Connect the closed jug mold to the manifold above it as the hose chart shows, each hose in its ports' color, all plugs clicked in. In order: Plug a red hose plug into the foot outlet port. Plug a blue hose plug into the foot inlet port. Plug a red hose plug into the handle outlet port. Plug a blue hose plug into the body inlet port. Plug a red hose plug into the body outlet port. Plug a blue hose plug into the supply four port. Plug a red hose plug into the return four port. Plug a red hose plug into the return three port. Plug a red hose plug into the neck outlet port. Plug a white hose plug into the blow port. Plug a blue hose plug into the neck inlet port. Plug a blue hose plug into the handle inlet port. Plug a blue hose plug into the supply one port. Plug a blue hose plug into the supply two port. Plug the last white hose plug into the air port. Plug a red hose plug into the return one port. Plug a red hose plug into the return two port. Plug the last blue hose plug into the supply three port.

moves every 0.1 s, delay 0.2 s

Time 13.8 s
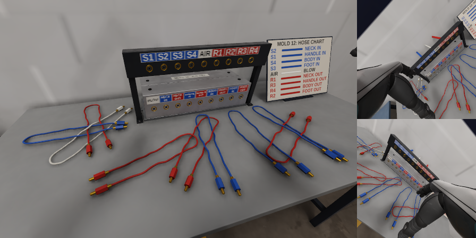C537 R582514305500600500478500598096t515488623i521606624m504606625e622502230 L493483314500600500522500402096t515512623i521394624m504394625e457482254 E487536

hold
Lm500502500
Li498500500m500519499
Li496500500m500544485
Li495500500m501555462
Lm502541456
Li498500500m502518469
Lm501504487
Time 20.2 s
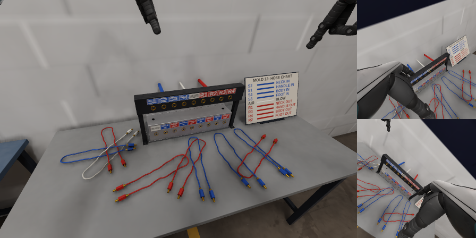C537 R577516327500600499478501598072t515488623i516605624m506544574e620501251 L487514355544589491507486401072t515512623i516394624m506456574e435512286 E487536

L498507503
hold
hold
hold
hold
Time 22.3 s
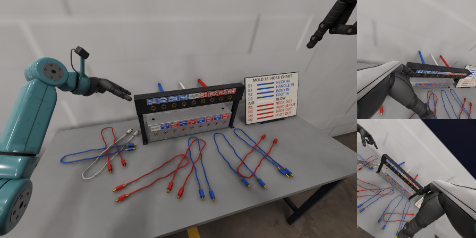C537 R577516327500600499478501598072t515488623i516605624m506544574e619500251 L452566372585551513533469411072t515512623i516394624m506456574e415574281 E487536

L487512498499496499500e498510493
L496504499
hold
hold
hold
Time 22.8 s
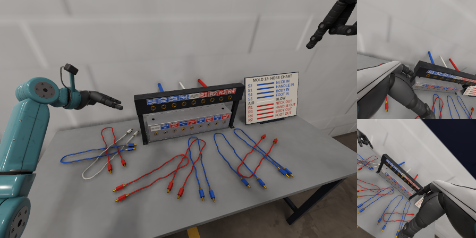C537 R577516327500600499478501598072t515488623i516605624m506544574e619500251 L445572371585548519538467413072t515512623i516394624m506456574e413579278 E487536

L500500500
L497503499500499500500
L490509498500496499500
L481519495500493497500
L471527491500490497500e494524480
L462535487499488497500e494529474
L454540481499485497500e493532467
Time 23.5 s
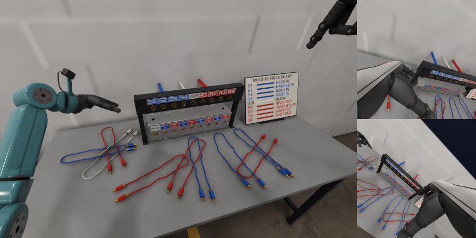C537 R577516327500600499478501598072t515488623i516605624m506544574e619500251 L438579369585546527545466417072t515512623i516394624m506456574e411586272 E487536

L448544474499483498500e491533460
L444545467499482500500e491531454
L443543461499482502500e492528451
L445537457499483504500
L449531456498484505500
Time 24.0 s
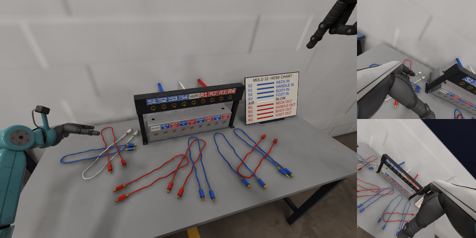C537 R577516327500600499478501598072t515488623i516605624m506544574e619501251 L409602356573545551567464435072t515512623i516394624m506456574e407602250 E487536

L455525458498486506500
L463518462499488506500
L472512469499491506500
L482507478499494504500
L490504488499497502500e496500488
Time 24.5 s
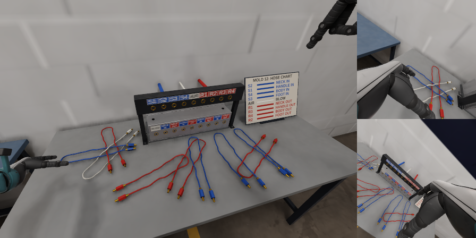C537 R577516327500600499478501598072t515488623i516605624m506544574e619501251 L386614335554553566584471455072t515512623i516394624m506456574e404609228 E487536

L496502496
hold
hold
hold
L499500499500500501500
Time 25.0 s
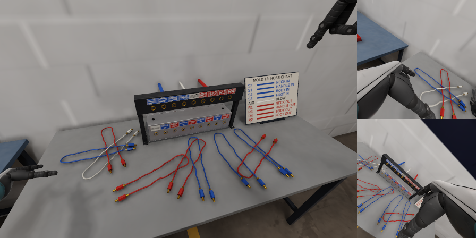C537 R577516327500600499478501598072t515488623i516605624m506544574e619500251 L383615332551554567586472457072t515512623i516394624m506456574e403609225 E487536

L495501494500498502500
L489503485500496503500
L482504476500495505500e496499475
L476503467499493507500e493496467
L473500460499492510500e493494460
L473495456499493512500e493491456
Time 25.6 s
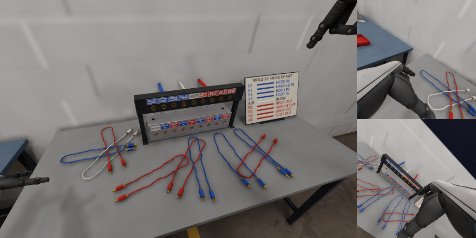C537 R577516327500600499478501598072t515488623i516605624m506544574e619500251 L375616323541558570591479464072t515512623i516394624m506456574e402609215 E487536

L475490455499494514500e492487454
L479485456499496515500e492482453
L485481460499498516500e492478455
L492478466499500516500e492475460
L498477474499502514500e492474465
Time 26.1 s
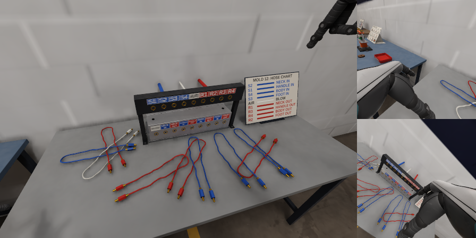C537 R577516327500600499478501598072t515488623i516605624m506544574e619500251 L362609298516568572596506473072t515512623i516394624m506456574e398601191 E487536

L503478481499503512500e493476472
L506482486499504510500e494478478
L507486491500504508500e495482483
L505491495500503505500e496487489
L503496498e498494495
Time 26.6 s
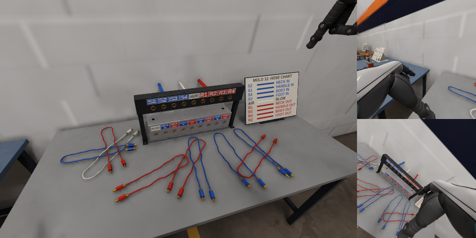C537 R577516327500600499478501598072t515488623i516605624m506544574e619500251 L363600290507570571592523468072t515512623i516394624m506456574e394589177 E487536

L501499499500500501500
hold
L500500500
hold
R500501501
R500504503
R501509508500501501500e504508507
